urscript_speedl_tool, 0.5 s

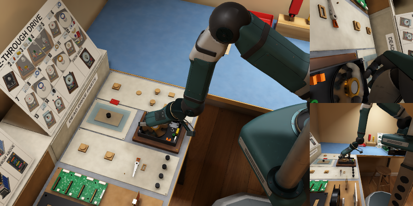R -1 1101 768, -6 90 43, -99 0 -13, 26, tips 16 19 107, 16 75 108, 6 43 74. Base. Camera 1145, 0 79 62, 100 0 0

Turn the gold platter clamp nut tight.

speedl(in_tool([0.010, 0.000, 0.021, 0.00, 0.00, 0.00]), a=5)
rq_move(187)
set_thumb([0.000, 0.000, 0.000])
set_index([0.000, 0.000, 0.000])
set_middle([0.000, 0.000, 0.000])
set_base([0.000, 0.000, 0.000])
